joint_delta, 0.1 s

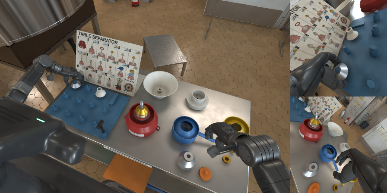R joints 105 89 -96 124 89 -57 6, 398 -328 195, 1 0 -100, 86 50 1, 26, tips 15 26 124, 24 67 125, 7 67 125, -10 41 66, -21 40 59. L joints 46 52 -26 56 87 -72 -61, 541 471 25, -1 0 -100, -72 70 0, 58, tips 15 -9 125, 24 -83 126, 6 -82 126, -10 -40 66, -22 -39 59. Torso joints 256. Base. Camera 62 -188 810, 56 23 -79, 39 -92 1

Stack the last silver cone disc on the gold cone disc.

R500500500500500500500501t500500500i501501500m500500500r500500499l500500499 L500500500500500500500499t500498500i500500499m500501500r500500500l500500500 B500500500
